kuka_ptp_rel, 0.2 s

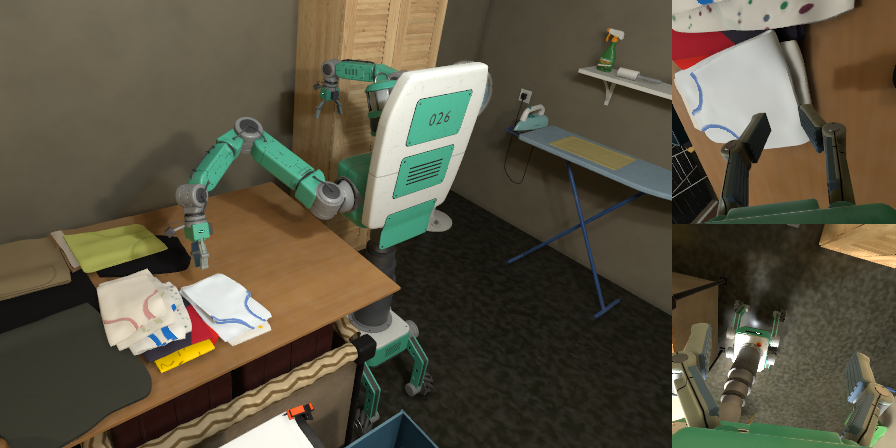R joints 145 -7 16 61 -4 -83 18, 579 -127 1117, 0 0 -100, 0 -100 0, 116. L joints 116 17 -90 112 51 -56 -25, 73 734 937, -41 11 -91, 91 7 -40, 32. Torso joints 219. Base. Camera -1105 1210 1896, 64 -55 -53, -61 -79 9

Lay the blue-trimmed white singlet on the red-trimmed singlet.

R: PTP_REL {A1 0.04, A2 -0.03, A3 0.01, A4 0.10, A5 0.01, A6 0.08, A7 0.03}
L: PTP_REL {A1 4.65, A2 -1.74, A3 -5.42, A4 1.91, A5 -3.19, A6 -4.10, A7 -2.67}
L: GRIP(71.6)
